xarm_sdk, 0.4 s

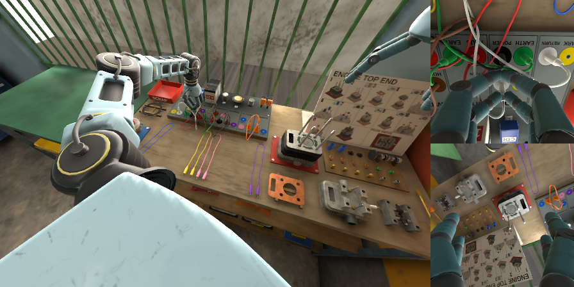R 546 -25 1226, 0 0 -100, 0 100 0, 112, tips 19 -66 131, 19 66 131, -19 66 131, -19 -66 131. L 488 556 885, -1 4 -100, -43 90 4, 0, tips 19 5 130, 19 -7 131, -19 -7 130, -19 10 132. Base. Head 43 54. Camera 106 51 1398, 43 40 -81, 68 -74 0
right.set_servo_cartesian([546.4, -25.5, 1226.4, -179.9, 0.0, -180.0])
right.set_gripper_position(850)
right.move_thumb(18.6, -65.9, 131.2)
right.move_index(18.6, 65.7, 131.2)
right.move_middle(-18.6, 65.7, 131.2)
right.move_ring(-18.6, -65.7, 131.2)
left.set_servo_cartesian([488.1, 556.0, 885.4, 177.7, 0.4, -154.5])
left.set_gripper_position(0)
left.move_thumb(18.5, 5.2, 130.5)
left.move_index(18.6, -6.9, 130.7)
left.move_middle(-18.6, -7.4, 130.4)
left.move_ring(-18.6, 9.9, 131.5)
base.move(0.0, 0.0, 0.0)
head.move(42.6, 53.7)

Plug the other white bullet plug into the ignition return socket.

right.set_servo_cartesian([547.0, -25.3, 1225.8, -179.9, -0.1, -180.0])
left.set_servo_cartesian([487.8, 555.3, 874.8, 177.7, -8.3, -154.0])
left.move_thumb(18.5, 1.1, 128.5)
left.move_index(18.6, 0.3, 127.6)
left.move_middle(-18.6, 1.7, 127.3)
left.move_ring(-18.6, -0.1, 127.4)
base.move(0.0, -0.1, 0.0)
